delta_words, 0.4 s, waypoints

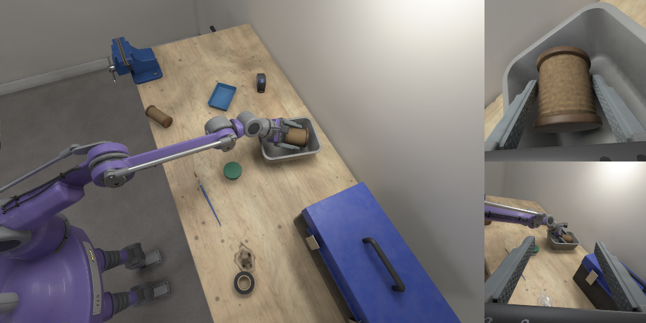R -69 399 -114, 31 15 94, 93 -28 -26, 80. L 240 756 463, 82 55 14, -11 39 -92, 72. Camera 797, 3 90 43, 100 -3 0

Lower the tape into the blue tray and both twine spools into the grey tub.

R right 0 L down 1 away 1 tipaway 0 open 8
